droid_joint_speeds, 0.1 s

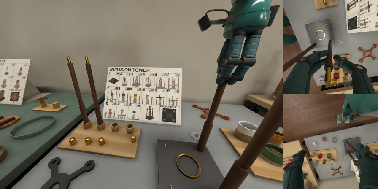R joints 20 124 20 127 -45 92 137, 250 -303 1164, 0 0 -100, 0 100 0, 126, tips 0 -75 146, 12 74 147, -12 74 147. L joints 113 13 -84 58 -73 86 60, 480 -112 1022, 0 0 -100, 99 -11 0, 13, tips 0 15 145, 12 -15 146, -12 -13 146. Torso joints 482. Base. Head 15 23. Camera 197 25 1074, 89 24 -39, 27 -96 0

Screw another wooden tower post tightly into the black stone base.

[0.00, 0.00, 0.00, 0.00, 0.00, 0.00, 0.00, 0.00, 0.000, 0.000, 0.000, 0.000, 0.000, 0.000, 0.000, 0.000, 0.000, 0.00, -0.05, 0.01, -0.09, 0.00, 0.01, -0.11, 0.93, 0.000, -0.014, 0.002, 0.000, 0.000, 0.000, 0.000, 0.000, 0.000, 0.000, 0.000, 0.000, 0.00, 0.00, 0.00]
